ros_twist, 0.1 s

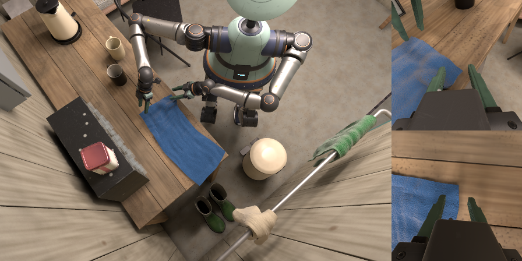R 320 -481 44, 30 -21 -93, -70 -71 -7, 42. L 223 -338 39, -5 -81 -58, -99 9 -4, 42. Camera 813 -138 1224, -32 -5 -95, -10 99 -2

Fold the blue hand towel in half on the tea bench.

right_twist: {linear: {x: 0.017, y: -0.004, z: -0.069}, angular: {x: -0.06, y: -0.09, z: 0.00}}
right_gripper: {position: 0.042}
left_twist: {linear: {x: -0.005, y: -0.030, z: -0.071}, angular: {x: 0.00, y: -0.03, z: 0.02}}
left_gripper: {position: 0.042}
